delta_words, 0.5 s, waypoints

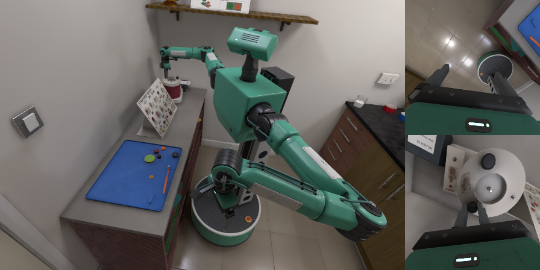R -273 691 1641, 1 100 0, 46 0 -89, 24. L 90 586 341, 0 100 0, -37 0 93, 110. Base. Camera 900, 4 63 77, 100 -7 0

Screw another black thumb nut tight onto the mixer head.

R right 0 cw 63 close 23 L right 0 tipaway 0 B500500500
